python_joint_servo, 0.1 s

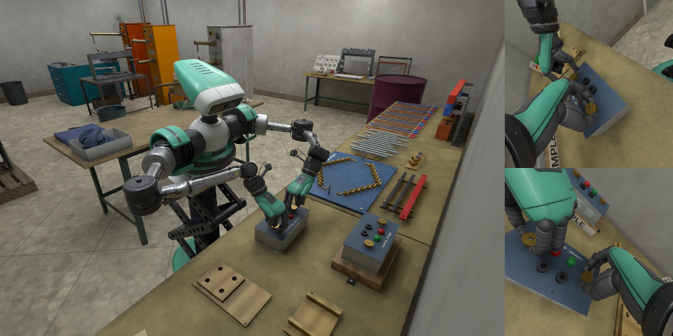R joints 104 55 -89 122 58 -76 67, 518 -133 80, -1 0 -100, 100 6 -1, 20, tips 15 30 123, 24 65 125, 6 65 124, -10 42 57, -22 41 51. L joints 97 32 -80 88 111 -70 -46, 514 1 84, 1 0 -100, 15 99 0, 20, tips 16 -30 124, 24 -65 125, 6 -65 125, -10 -41 57, -22 -41 51. Torso joints 173. Base. Camera 937 -762 721, -56 68 -48, 78 63 -1
right.servo_j([1.806, 0.967, -1.551, 2.136, 1.019, -1.321, 1.174])
right.gripper.move(0.020)
right.move_thumb(0.015, 0.030, 0.123)
right.move_index(0.024, 0.065, 0.125)
right.move_middle(0.006, 0.065, 0.124)
right.move_ring(-0.010, 0.042, 0.057)
right.move_little(-0.022, 0.041, 0.051)
left.servo_j([1.692, 0.566, -1.400, 1.544, 1.930, -1.215, -0.811])
left.gripper.move(0.020)
left.move_thumb(0.016, -0.030, 0.124)
left.move_index(0.024, -0.065, 0.125)
left.move_middle(0.006, -0.065, 0.125)
left.move_ring(-0.010, -0.041, 0.057)
left.move_little(-0.022, -0.041, 0.051)
torso.move(0.173)
base.move(0.000, 0.000, 0.000)

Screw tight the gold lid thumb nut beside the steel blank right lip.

right.servo_j([1.804, 0.902, -1.554, 2.128, 0.962, -1.467, 1.401])
right.gripper.move(0.022)
right.move_thumb(0.015, 0.029, 0.123)
right.move_index(0.024, 0.066, 0.125)
right.move_middle(0.006, 0.067, 0.125)
right.move_little(-0.022, 0.040, 0.051)
left.servo_j([1.689, 0.488, -1.392, 1.413, 2.016, -1.350, -1.055])
left.gripper.move(0.021)
left.move_thumb(0.017, -0.029, 0.124)
left.move_index(0.024, -0.067, 0.125)
left.move_little(-0.021, -0.040, 0.052)
torso.move(0.175)
